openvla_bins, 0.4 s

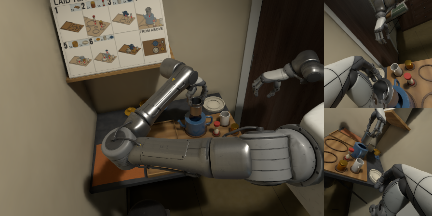R 492 -66 1095, -6 71 70, -96 -24 16, 40, tips 14 23 134, 25 79 135, 6 79 135, -11 79 131. L 155 -35 1003, 11 74 67, -78 48 -40, 52, tips 13 -16 134, 26 -82 136, 7 -87 135, -11 -47 60. Base. Camera 1744, -11 -74 -67

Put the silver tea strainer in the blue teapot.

128 128 128 128 128 128 98 128 128 128 128 128 128 128 128 128 128 128 128 129 134 134 128 128 128 91 128 128 128 128 128 128 128 128 128 128 128 128 128 128 128
